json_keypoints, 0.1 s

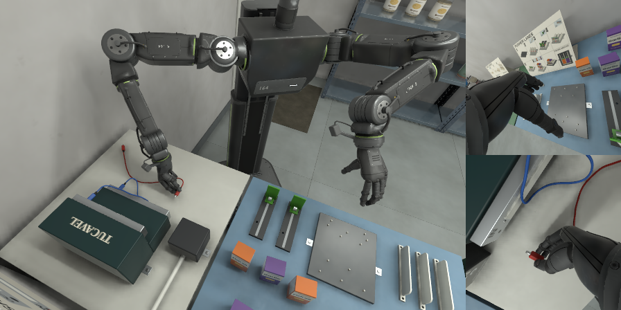R 332 -422 46, 60 56 -58, -36 -46 -81, 9, tips 12 28 105, 20 48 106, 5 50 105, -8 35 50, -18 34 45. L 567 41 284, 0 0 -100, -100 0 0, 81, tips 13 10 103, 18 -89 104, 3 -90 105, -11 -90 102, -24 -88 86. Base. Camera 821 -383 800, -62 20 -76, 24 97 6
{"right": {"points": [260.4, -489.1, 115.0, 337.4, -415.7, 57.6, 327.1, -429.0, 34.1], "thumb": [12.4, 27.7, 104.6], "index": [20.2, 48.4, 105.6], "middle": [5.4, 50.1, 104.8], "ring": [-8.5, 35.2, 50.2], "little": [-18.4, 34.4, 44.8]}, "left": {"points": [567.4, 41.1, 403.7, 516.7, 41.3, 283.8, 617.3, 41.4, 283.6], "thumb": [12.7, 10.3, 103.3], "index": [17.7, -89.1, 104.2], "middle": [3.3, -89.6, 105.2], "ring": [-10.5, -90.1, 102.1], "little": [-23.7, -87.9, 85.7]}, "base": [0.0, 0.0, 0.000]}

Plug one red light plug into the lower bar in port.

{"right": {"points": [270.4, -497.8, 114.6, 345.8, -426.4, 53.6, 338.7, -435.6, 37.3], "thumb": [13.2, 32.8, 103.4], "index": [19.6, 45.3, 104.6], "middle": [5.3, 47.9, 104.1], "ring": [-8.6, 35.3, 49.9], "little": [-17.8, 33.9, 45.3]}, "left": {"points": [567.5, 41.2, 403.6, 516.9, 41.3, 283.7, 617.5, 41.4, 283.5]}, "base": [0.1, -0.1, 0.001]}
